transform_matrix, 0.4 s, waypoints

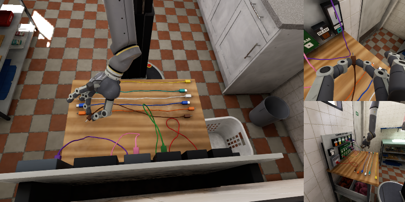R 562 -238 925, 44 -53 -73, -78 -63 -1, 10, tips 0 -19 176, 30 95 176, 0 14 178, -30 95 176. Camera 862 -120 1565, -45 17 -88, 16 98 11
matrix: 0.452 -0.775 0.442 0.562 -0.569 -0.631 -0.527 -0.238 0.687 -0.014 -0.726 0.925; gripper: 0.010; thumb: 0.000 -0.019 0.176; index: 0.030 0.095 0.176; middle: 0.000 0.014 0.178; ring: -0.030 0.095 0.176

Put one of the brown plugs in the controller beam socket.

matrix: 0.599 -0.556 0.577 0.591 -0.415 -0.831 -0.370 -0.222 0.685 -0.018 -0.728 0.931; gripper: 0.001; thumb: 0.000 0.002 0.167; index: 0.030 0.096 0.176; middle: 0.000 -0.015 0.163; ring: -0.030 0.094 0.177
